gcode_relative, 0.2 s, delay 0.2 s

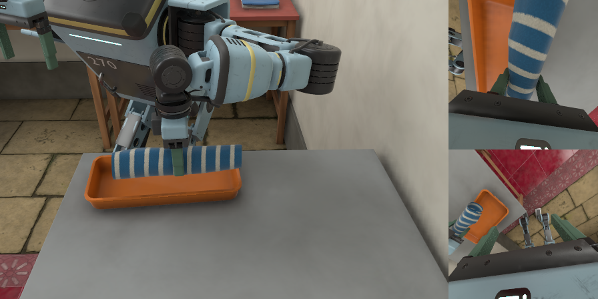R 429 52 291, 0 0 -100, 0 -100 0, 110. L 392 367 102, 0 1 -100, 86 50 1, 51. Base. Camera 952 737 616, -73 -35 -59, -43 90 0

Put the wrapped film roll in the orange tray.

T2 G91 G1 X-1.9 Y-8.9 Z-0.5 A-0.4 B0.1 C0.4 S45.0
